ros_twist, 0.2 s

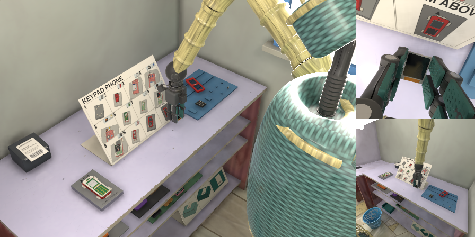R 711 -336 65, 1 -1 -100, -8 -100 1, 34. Camera -106 826 1264, 43 -62 -65, -82 -58 1

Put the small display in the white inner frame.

twist: {linear: {x: 0.016, y: 0.239, z: 0.001}, angular: {x: 0.00, y: 0.00, z: 0.00}}
gripper: {position: 0.030}
